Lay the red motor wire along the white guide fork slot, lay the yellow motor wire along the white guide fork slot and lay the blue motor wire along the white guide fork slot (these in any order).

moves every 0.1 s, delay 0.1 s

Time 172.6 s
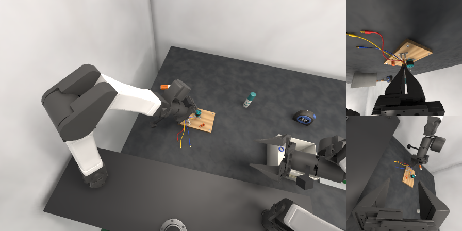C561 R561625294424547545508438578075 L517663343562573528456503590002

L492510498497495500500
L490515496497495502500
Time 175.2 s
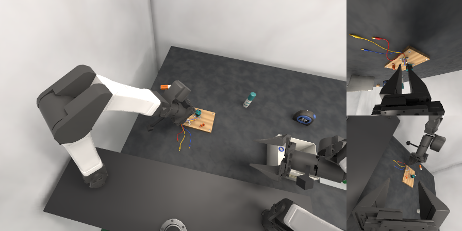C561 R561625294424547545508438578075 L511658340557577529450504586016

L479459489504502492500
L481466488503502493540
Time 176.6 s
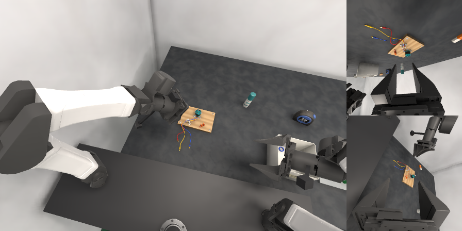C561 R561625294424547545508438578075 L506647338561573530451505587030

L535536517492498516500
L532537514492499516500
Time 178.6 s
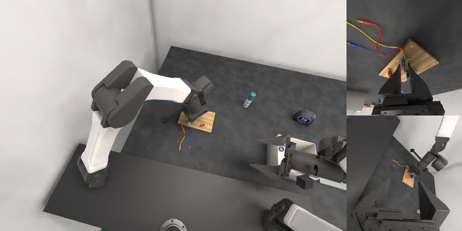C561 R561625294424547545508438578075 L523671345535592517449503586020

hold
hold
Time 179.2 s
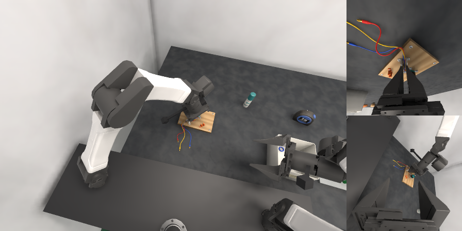C561 R561625294424547545508438578075 L523671345535592518449503586007

hold
L502500501
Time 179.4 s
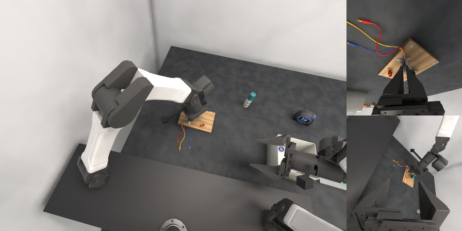C561 R561625294424547545508438578075 L523670346535592517449503586007

hold
L501502500
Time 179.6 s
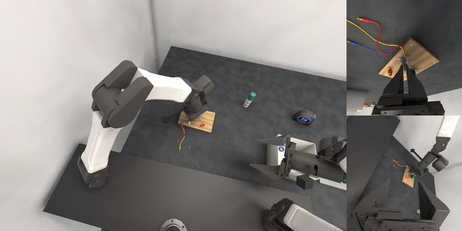C561 R561625294424547545508438578075 L524670346535592517449503586007

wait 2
L500502501500500501497
hold
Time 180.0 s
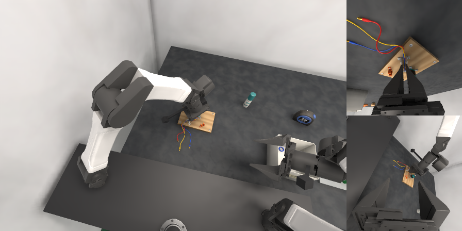C561 R561625294424547545508438578075 L524670345535592517449503586006

hold
hold
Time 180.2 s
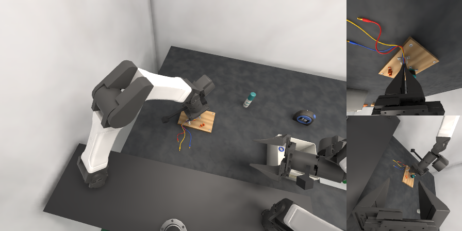C561 R561625294424547545508438578075 L524670345535592517449503586001

L500503501500500500500
L499504502500501499500
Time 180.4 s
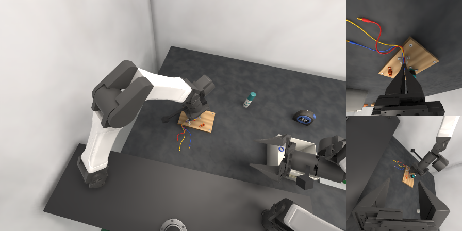C561 R561625294424547545508438578075 L523670346535592517449503586001

L500503502501502497500
L501500503502502496500
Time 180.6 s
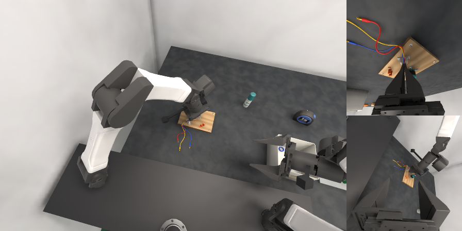C561 R561625294424547545508438578075 L524670346536592517450504586001

L501499503502501496500
L500502502
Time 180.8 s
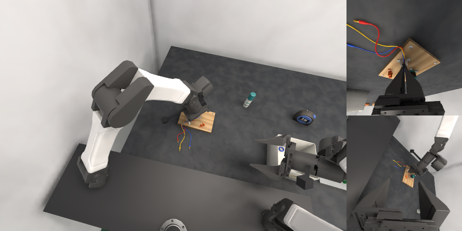C561 R561625294424547545508438578075 L523672346538591517451504587001

L500504502501500498500
hold
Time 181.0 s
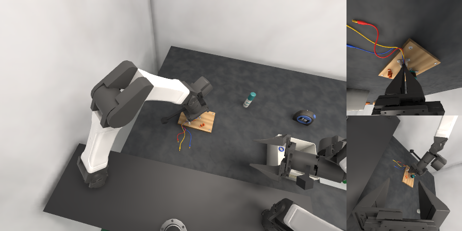C560 R561625294424547545508438578075 L524672346538591518451504587001

hold
L500502501500500499507
L500500502
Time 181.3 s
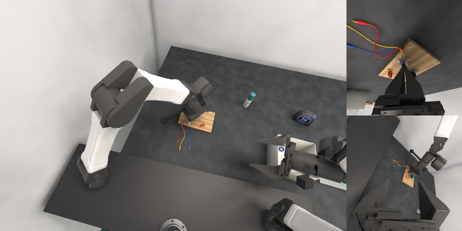C560 R561625294424547545508438578075 L524672346538591518451504587001

L500498502
L500496501
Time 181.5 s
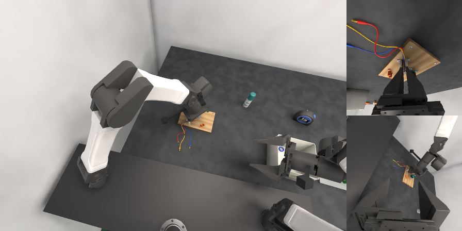C561 R561625294424547545508438578075 L523672346539591518451504587007

L500490500
L498482499501500498500
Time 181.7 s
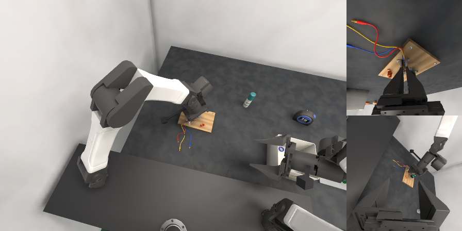C561 R561625294424547545508438578075 L523672346538591518451504587007

L495471498502500496500
L492462495503499493500
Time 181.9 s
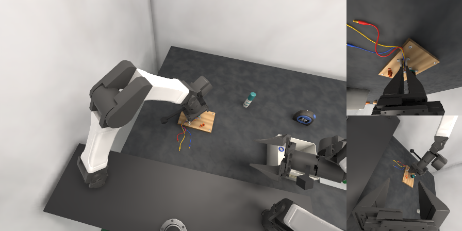C561 R561625294424547545508438578075 L523669346539590518451504587007

L487456492505498489500
L483455491507497485500
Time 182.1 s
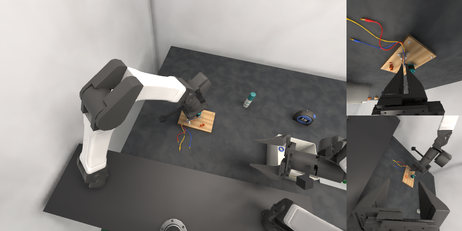C561 R561625294424547545508438578075 L522663345542588520451504587007

L482458490508497484500
L483463490507498485540
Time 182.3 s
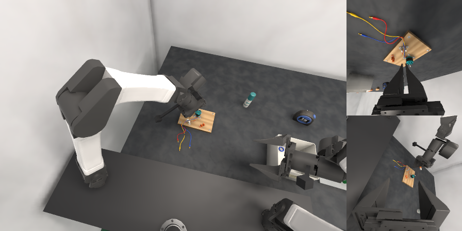C561 R561625294424547545508438578075 L518652343552581527449505586007

L487473492505499488540
L491483495503499492540
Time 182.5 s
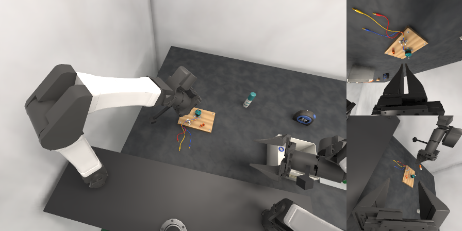C561 R561625294424547545508438578075 L516647342558576530449505586008

L495492498501499496540
L497496499500500498527
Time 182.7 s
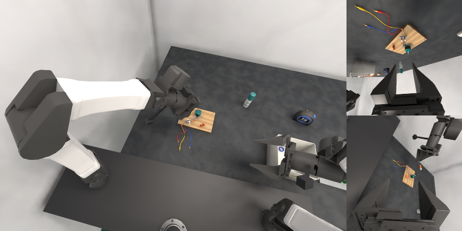C561 R561625294424547545508438578075 L514643341562571533448506586059

hold
hold
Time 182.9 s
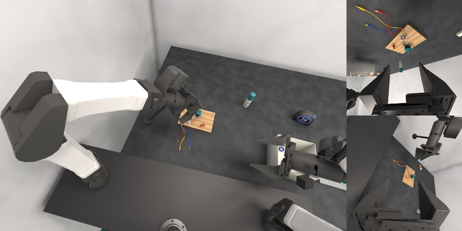C561 R561625294424547545508438578075 L514643341562571532448506586075

hold
hold
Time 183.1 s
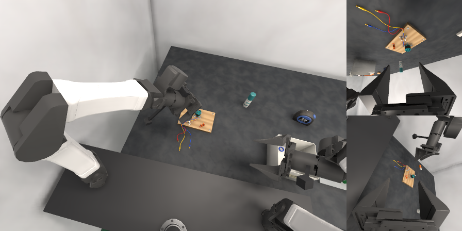C561 R561625294424547545508438578075 L514643341562571532449506586075

hold
hold
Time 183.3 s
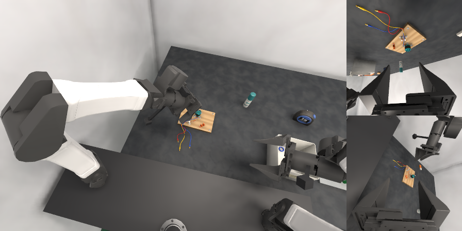C561 R561625294424547545508438578075 L514643341562571532449506586075

hold
hold
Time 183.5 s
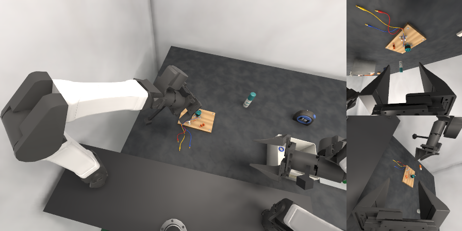C561 R561625294424547545508438578075 L514643341562571532449506586075

hold
hold
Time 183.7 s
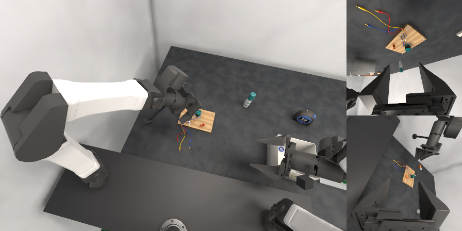C561 R561625294424547545508438578075 L514643341562571532449506586075

done
